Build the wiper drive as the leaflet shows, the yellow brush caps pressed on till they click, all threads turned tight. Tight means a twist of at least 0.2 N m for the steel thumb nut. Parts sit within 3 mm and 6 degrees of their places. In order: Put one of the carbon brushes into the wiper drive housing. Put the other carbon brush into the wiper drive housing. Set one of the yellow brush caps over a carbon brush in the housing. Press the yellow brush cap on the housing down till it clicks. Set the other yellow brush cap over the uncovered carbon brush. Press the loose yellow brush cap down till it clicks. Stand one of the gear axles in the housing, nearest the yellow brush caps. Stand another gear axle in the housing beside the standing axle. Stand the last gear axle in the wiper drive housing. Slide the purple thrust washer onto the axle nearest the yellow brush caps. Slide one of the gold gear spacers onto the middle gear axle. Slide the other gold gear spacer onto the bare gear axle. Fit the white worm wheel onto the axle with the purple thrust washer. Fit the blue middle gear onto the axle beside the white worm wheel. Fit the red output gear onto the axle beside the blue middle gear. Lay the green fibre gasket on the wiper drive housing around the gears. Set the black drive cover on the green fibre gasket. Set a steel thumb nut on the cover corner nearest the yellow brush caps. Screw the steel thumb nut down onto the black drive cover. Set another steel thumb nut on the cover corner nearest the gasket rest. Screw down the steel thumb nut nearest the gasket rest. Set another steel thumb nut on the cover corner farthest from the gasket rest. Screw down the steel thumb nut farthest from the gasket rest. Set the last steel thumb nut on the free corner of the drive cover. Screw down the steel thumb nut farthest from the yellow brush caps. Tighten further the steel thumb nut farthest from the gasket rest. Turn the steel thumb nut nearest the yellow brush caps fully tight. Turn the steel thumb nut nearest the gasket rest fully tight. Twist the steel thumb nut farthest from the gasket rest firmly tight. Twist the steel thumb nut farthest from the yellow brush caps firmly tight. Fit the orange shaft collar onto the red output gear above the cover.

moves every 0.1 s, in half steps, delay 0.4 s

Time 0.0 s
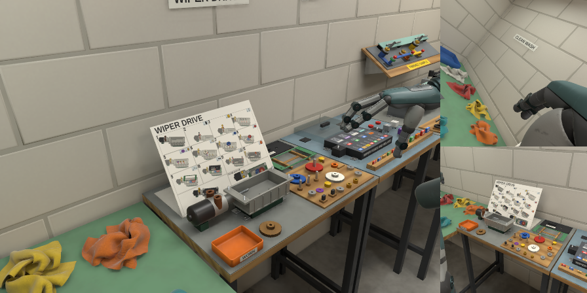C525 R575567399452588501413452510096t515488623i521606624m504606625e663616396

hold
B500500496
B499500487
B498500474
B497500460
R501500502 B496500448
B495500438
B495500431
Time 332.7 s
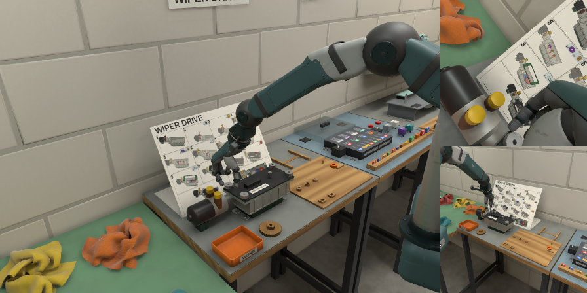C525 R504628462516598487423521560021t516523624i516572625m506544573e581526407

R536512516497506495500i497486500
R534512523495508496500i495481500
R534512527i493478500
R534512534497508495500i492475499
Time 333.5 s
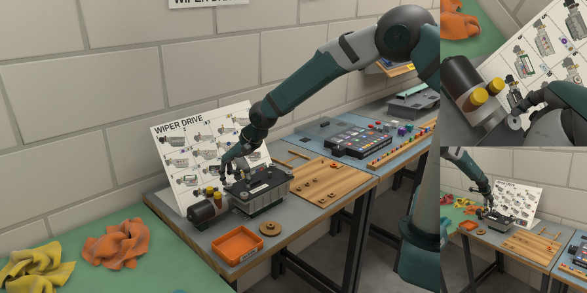C525 R511626462513599489424517563042t515513624i520595625m506544574e585519406

R460476472500492500500i500511502
R450488462500490500500
R453500462500490500500i500504500
R471504477
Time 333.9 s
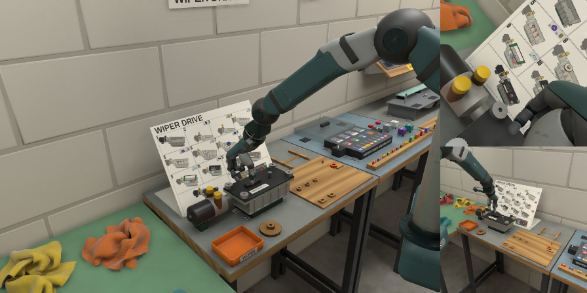C525 R514626467515598487427520565028t515513624i515569624m506543574e586521409

R491502491500498500500
hold
hold
R501512502
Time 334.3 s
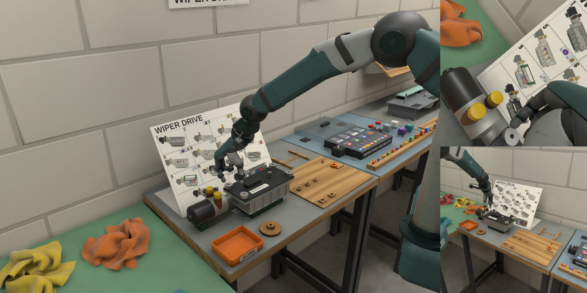C525 R505623460516598488422520560033t515513624i515579626m506544574e582522405

R504522502499502498500
R507524503
R507518503
R510510507501502502500
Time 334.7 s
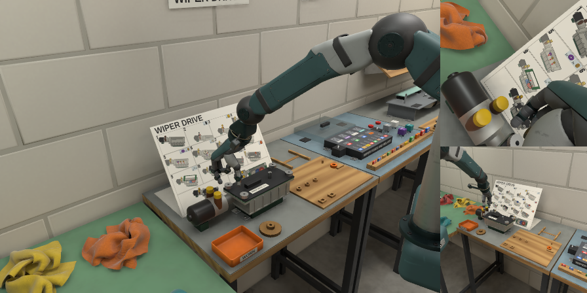C525 R504624459516598488422520559034t515513624i515580625m506544574e582522405

R517504513501504502500
R525502514500504500500
R535502514500506500500
R544502517500506500500i499496500
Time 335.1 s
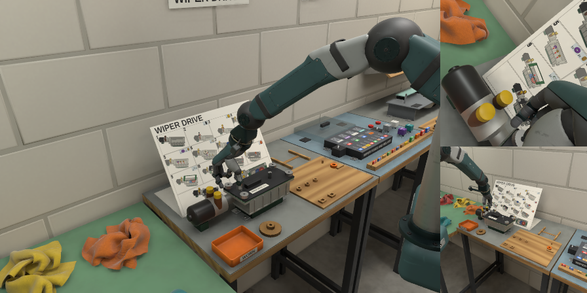C525 R505628459517598487422521559034t515513624i515581625m506544574e581524406

R550502521499508498500i498491500
R544502520i495484500
Ri492477500
Ri491472500
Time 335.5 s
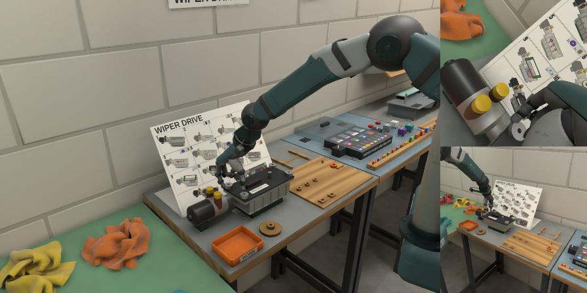C525 R508628461516598488424520561037t515513624i518588625m506544574e582523407

Ri491468500
Ri491465499
R534504513i491462498
R538504502i492460496
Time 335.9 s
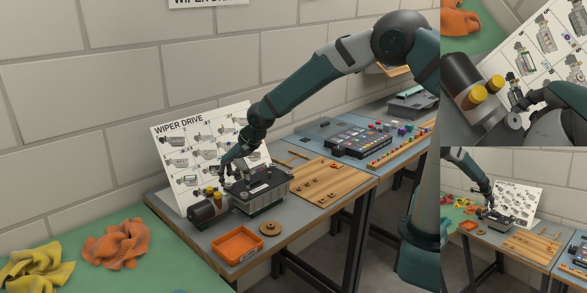C525 R511628462515598488424519562043t515513624i523598624m506544574e584521407

R542504497496506498500i494457495
R545504505i496454494
R545502512i499450493
R549502517496508498500
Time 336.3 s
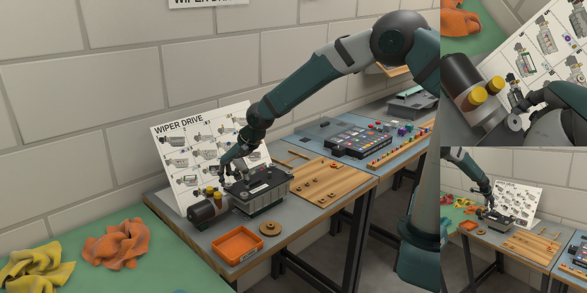C525 R510628462515598488424519562042t515513624i522597625m506544574e584521407

R551502520496510498500i500452492
R554502523
R553502526
R550502528496510498500
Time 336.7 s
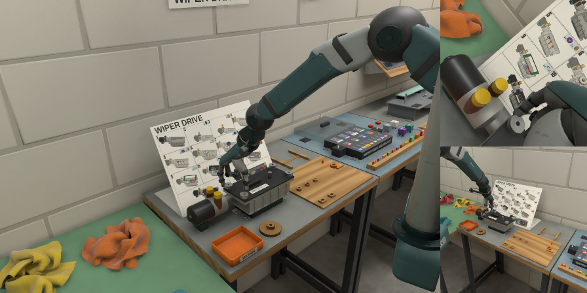C525 R509628461515598488424519562042t515513624i517595625m506544574e585519406

R525498521
R483490527i497513504
R458500535499500498500i496528507
R463514531i497527506
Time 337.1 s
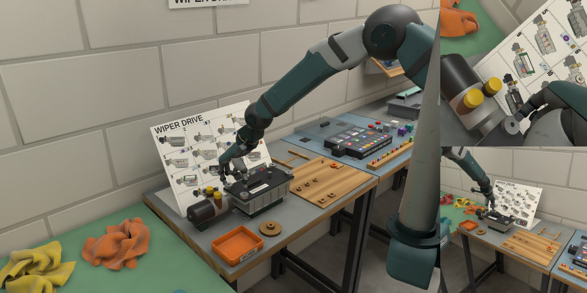C525 R509628463515598488424519563039t515513624i515590625m506544574e587518407

R489504513i500515502
hold
R511492495
R505498504
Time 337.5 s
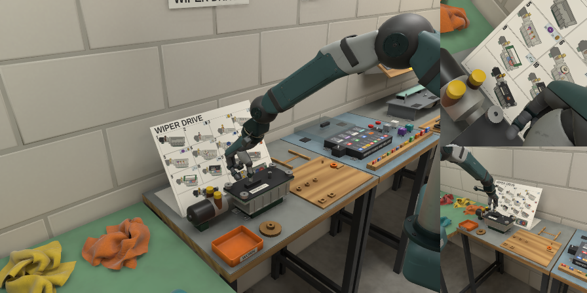C525 R512627469515598486427520565026t515513624i515565623m506544575e584525410

R496504508
R497482500
R500454490500498500500
R487462472500494500500
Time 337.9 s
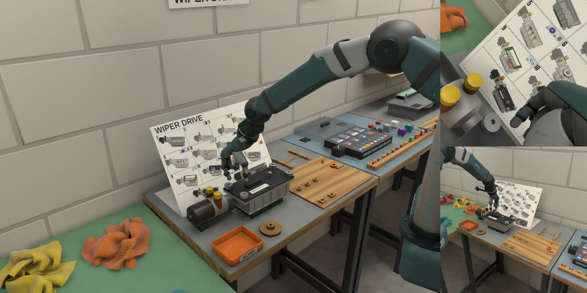C525 R511626470515598486427520565034t515513624i515580625m506544575e584526411

R471490452500490500500
R468510444500490500500
R475512451500492500500
R486510470500494500500
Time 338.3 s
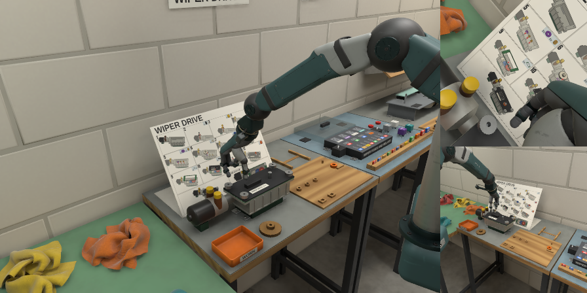C525 R510623470515598486427521565034t515513624i515580625m506544575e584524410

hold
hold
hold
R501510502
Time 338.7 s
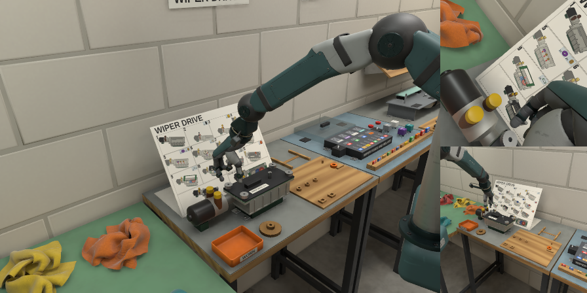C525 R505623461516598487423521560034t515513624i515580625m506544575e582522406

R502522503500502500500
R502526503
R505520504
R512510506500502500500
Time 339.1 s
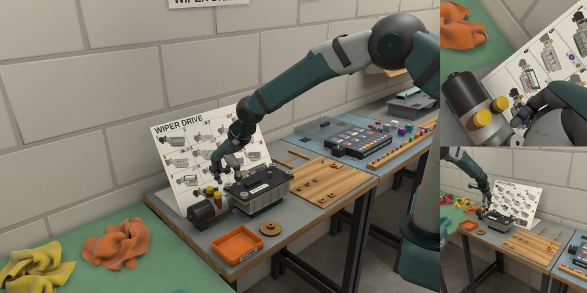C525 R504624459517598488422521559034t515513624i515580625m506544575e581522405

R520504510500504500500
R527500513500506500500
R535500514500506500500
R544500520500506500500
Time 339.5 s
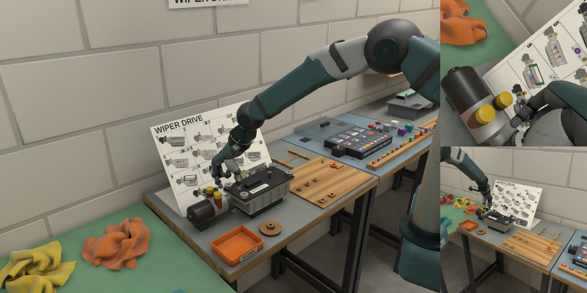C525 R504628459517598487422521559034t515513624i515580625m506544575e581525406

R549502524500508500500
R543504526i492491499
R536504526i489486499
R533504528i488482499
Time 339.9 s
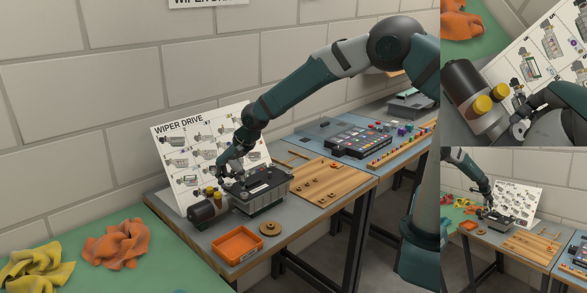C525 R508628461516598487424520561036t515513624i519585626m506544575e582523407

Ri488479499
Ri487477499
R539504531497510500500i487475498
R550504538496512498500i487473498
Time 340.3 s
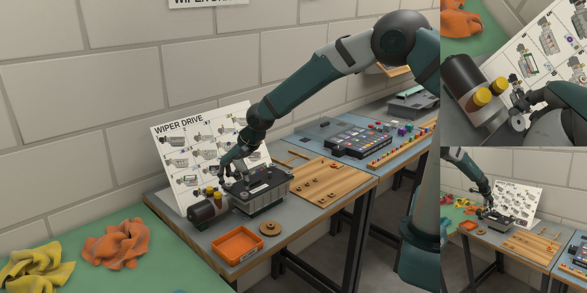C525 R510628460515598488424519562040t515513624i525592625m506544575e584521406

R553504543496514498500i487471497
R551504547i486469496
R547504548i484467495
R542504551497512500500i482465495
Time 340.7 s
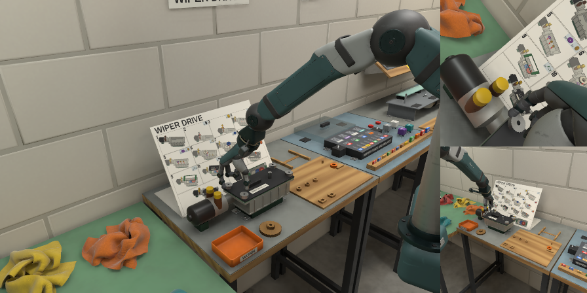C525 R510628461515598488424519562039t515513624i525591626m506544575e584521407

R539504551i481464494
Ri481465493
R546504543i482467493
Ri482467492
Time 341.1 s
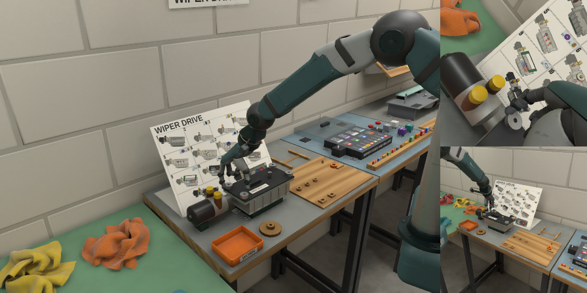C525 R511628462515598488425520563039t515513624i531589626m506544575e584521407

Ri482466492
R547502542i482466492
R545502546i483466491
R539502551i483465491
R532502556
R528502556i483467491
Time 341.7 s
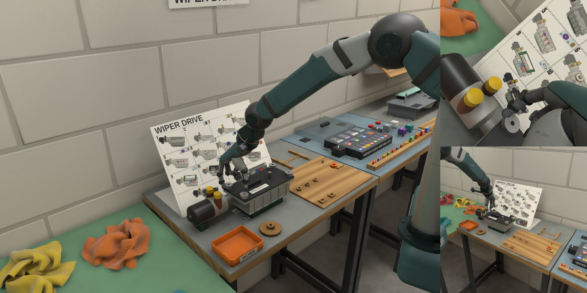C525 R510628463515598487425520563035t515513624i532583626m506544575e584522408

R526498553
R525492546498508501500i484473491
R528492536i487475491
R511492509i496505501
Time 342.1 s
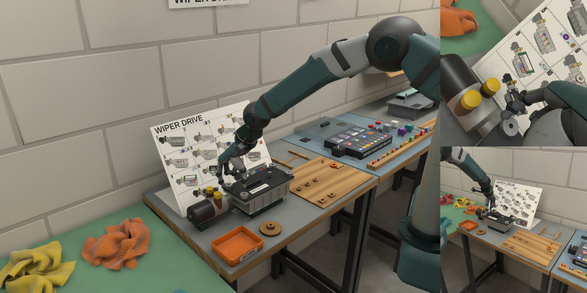C525 R508629464516598487425520563032t515513624i532577626m506544575e583524409

R495498496500500500500i496525506
R496502498i497526506
R500500500i499518503
R503498500500500500500
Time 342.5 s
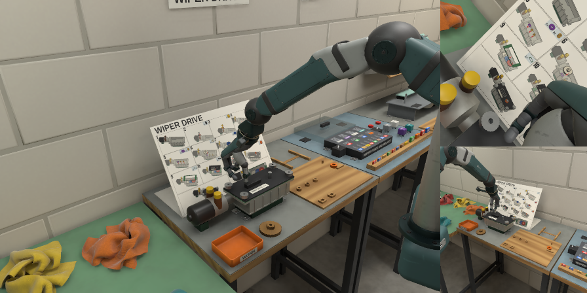C525 R511628472515598486427520566019t515513624i518550618m506544575e584526411

Ri501503500
hold
R509492506500502500500t500494500i500507500
R527474517500504500500
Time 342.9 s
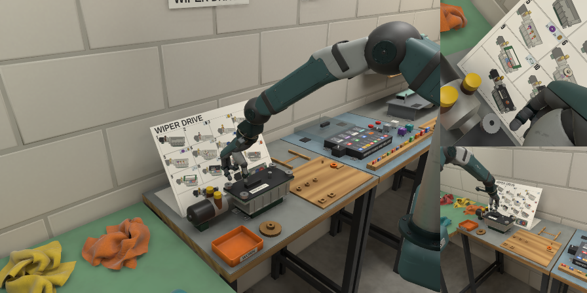C525 R510628470515598486427521565031t515513624i514575625m506544575e583526411

R549462531500508500500i500505500
R573466546500514500500
R588478555500518500500t500505500i500496500
R595488560500518500500i500495500
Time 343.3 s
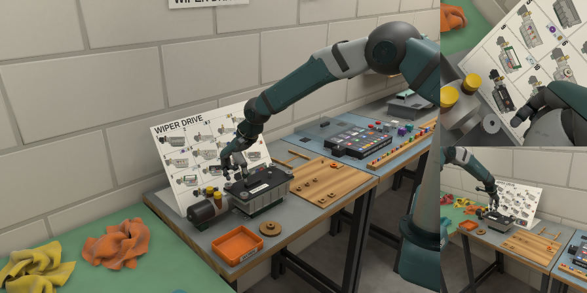C525 R510627471515598486427521566036t515512624i515582625m506544575e584526411

R592498557499518498500i500495500
R574514548499514498500t500505500i500495500m500500499
R551526533500510500500t500499500i500499500
R526520516t501505500i501494500
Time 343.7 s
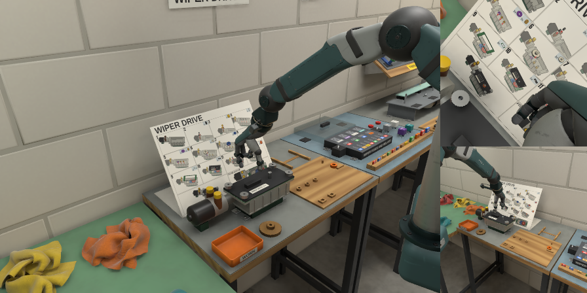C525 R524621479513598485434520572041t515508624i515586625m506544575e591519413

Rt500499500i500501500
Rm500500501
hold
R501504502i500501500
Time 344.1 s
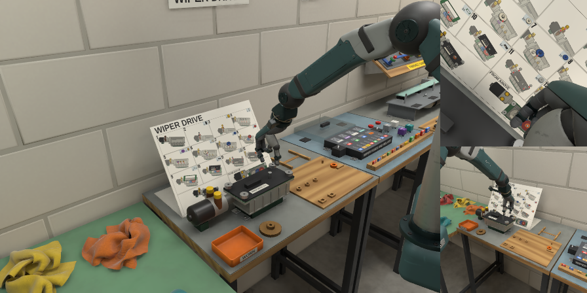C525 R539623488512598483442521579033t515514624i515580625m506544574e597518417

R502514503
R505522504
R505522504500500500500
R508518501
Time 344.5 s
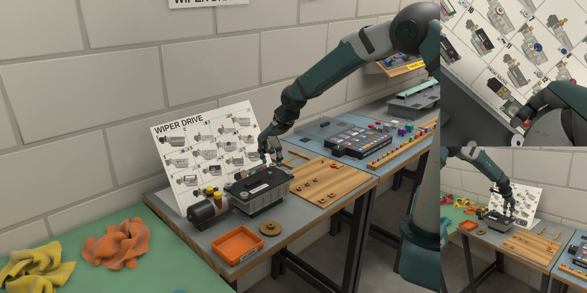C525 R540624489512598483442521579034t515514624i515580625m506544574e598519418

R514510502500502500500
R522502504500504500500
R531500505500506500500
R540500504500506500500
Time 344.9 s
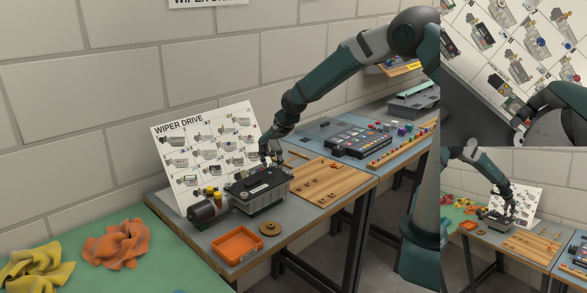C525 R541627490512598483442521579034t515513624i515580625m506544575e597520419

R548500505500506500500i498496500
R553502509499508498500i495492499
R547504511i492487499
Ri489482499
